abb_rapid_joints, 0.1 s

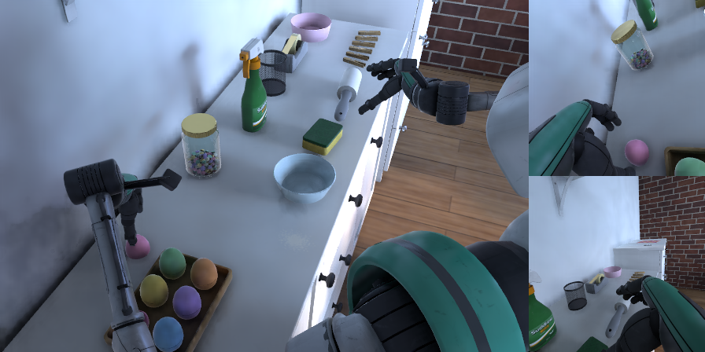R joints 100 50 -90 121 -164 74 -47, 627 -99 973, 65 41 -64, 72 -62 33, 96, tips 15 -8 124, 21 103 125, 4 102 125, -12 102 122, -28 102 103. L joints 29 56 10 100 65 -83 -11, 538 438 878, 0 1 -100, -97 26 0, 62, tips 15 -8 124, 23 -85 126, 6 -85 125, -10 -40 66, -21 -39 60. Torso joints 163. Camera -112 463 1529, 68 -30 -67, -40 -92 0
T_ROB_R: MoveAbsJ [100.3,49.8,-90.0,120.6,-163.9,74.0,-47.4], vmax, fine, tool0;
T_ROB_R: g_MoveTo 95.7;
T_ROB_R: Set_thumb [15.0,-8.4,124.1];
T_ROB_R: Set_index [21.3,102.5,125.3];
T_ROB_R: Set_middle [3.9,102.0,125.3];
T_ROB_R: Set_ring [-12.4,102.4,121.7];
T_ROB_R: Set_little [-27.8,102.0,103.5];
T_ROB_L: MoveAbsJ [28.9,55.8,10.4,99.6,64.7,-83.1,-11.1], vmax, fine, tool0;
T_ROB_L: g_MoveTo 62.2;
T_ROB_L: Set_thumb [15.0,-8.2,124.4];
T_ROB_L: Set_index [23.4,-85.5,125.6];
T_ROB_L: Set_middle [6.3,-85.2,125.3];
T_ROB_L: Set_ring [-9.8,-39.9,66.3];
T_ROB_L: Set_little [-21.4,-39.3,59.9];
Set_torso [162.9];

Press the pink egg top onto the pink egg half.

T_ROB_R: MoveAbsJ [100.3,49.8,-90.0,120.6,-163.8,74.1,-47.5], vmax, fine, tool0;
T_ROB_R: g_MoveTo 95.2;
T_ROB_R: Set_thumb [15.2,-7.8,124.4];
T_ROB_R: Set_index [20.9,102.0,125.3];
T_ROB_R: Set_middle [3.9,102.2,125.3];
T_ROB_R: Set_little [-27.7,102.6,103.5];
T_ROB_L: MoveAbsJ [27.9,55.5,10.9,99.9,64.3,-82.5,-11.0], vmax, fine, tool0;
T_ROB_L: g_MoveTo 61.9;
T_ROB_L: Set_thumb [15.2,-7.7,124.4];
T_ROB_L: Set_index [23.5,-85.7,125.7];
T_ROB_L: Set_middle [6.3,-84.6,125.3];
T_ROB_L: Set_ring [-10.0,-40.1,65.9];
T_ROB_L: Set_little [-21.0,-39.6,59.1];
